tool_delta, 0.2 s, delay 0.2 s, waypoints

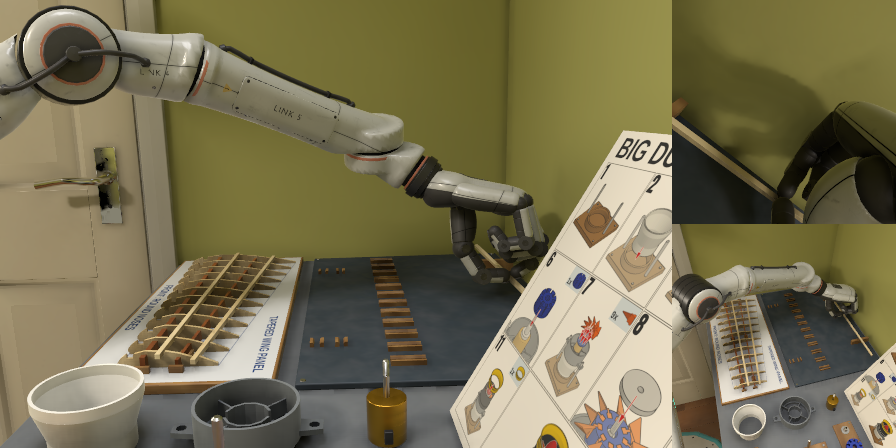R 253 265 853, 27 94 -18, 96 -29 -4, 0, tips 24 54 155, 26 76 156, 9 61 104, -14 57 93, -30 56 84. Base. Camera 288, -1 19 98, 100 3 0

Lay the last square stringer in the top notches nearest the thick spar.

R493480463500500500500t500502498i500497499m500500491r500500493l501501493 B500500500
